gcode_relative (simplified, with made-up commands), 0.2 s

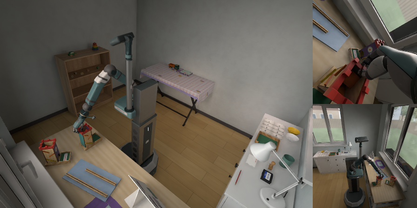R 135 571 210, 15 -3 -99, -7 100 -4, 9, tips 16 33 124, 21 57 125, 5 56 125. Base. Camera -995 1029 1284, 49 -66 -56, -77 -64 8

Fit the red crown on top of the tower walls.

G91 G1 X0.0 Y0.0 Z0.0 A0.0 B0.0 C0.0 S10.9
M100 (thumb) -0.4 -8.8 2.0
M100 (index) 0.2 5.7 1.5
M100 (middle) 0.0 5.5 1.5
